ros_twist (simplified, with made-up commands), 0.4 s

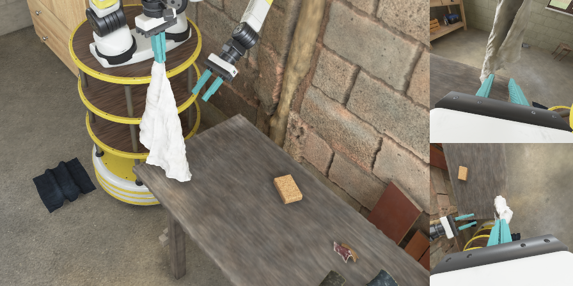R 625 -224 545, 7 0 -100, 18 -98 1, 2. L 581 -49 291, 15 -83 -54, -98 -18 0, 40. Camera 1624 -769 1379, -55 42 -73, 58 82 3

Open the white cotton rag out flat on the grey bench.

right_twist: {linear: {x: -0.002, y: -0.002, z: -0.001}, angular: {x: 0.00, y: 0.00, z: 0.01}}
right_gripper: {position: 0.000}
left_twist: {linear: {x: 0.002, y: 0.002, z: 0.000}, angular: {x: 0.01, y: -0.01, z: 0.01}}
left_gripper: {position: 0.040}
